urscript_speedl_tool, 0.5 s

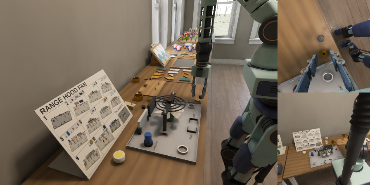R 339 483 939, 0 100 0, 84 0 -54, 43. Base. Camera 535, -2 44 90, 100 5 0

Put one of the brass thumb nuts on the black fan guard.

speedl(in_tool([0.000, 0.000, 0.044, 0.00, 0.00, 0.00]), a=5)
rq_move(176)
set_base([0.000, 0.000, 0.000])
